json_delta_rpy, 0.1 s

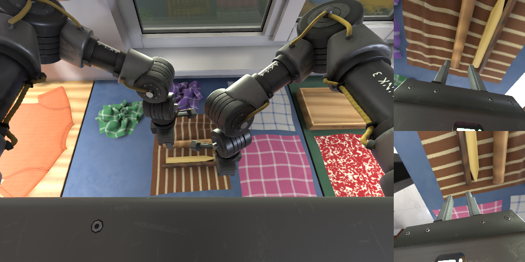R 314 -79 858, 0 0 -100, 100 6 0, 31. L 412 96 851, 0 0 -100, -100 -6 0, 42. Base. Head 0 62. Camera 115 0 1474, 47 0 -88, 0 -100 0

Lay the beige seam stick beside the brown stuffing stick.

{"left": {"position": {"x": 2.3, "y": -11.7, "z": -1.8}}}
